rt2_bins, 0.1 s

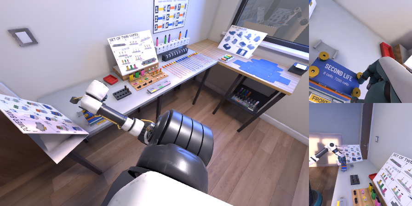R 486 -388 117, 0 0 -100, 81 -58 0, 16, tips 15 25 124, 15 69 125, 6 43 74, -10 40 66, -21 39 60. Base. Head -69 47. Camera 37 -79 647, 22 -63 -74, -93 -36 3

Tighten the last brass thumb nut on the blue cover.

0 135 140 129 128 128 141 212 128 128 128 128 128 128 128 128 128 128 128 128 128 128 128 128 128 128 128 128
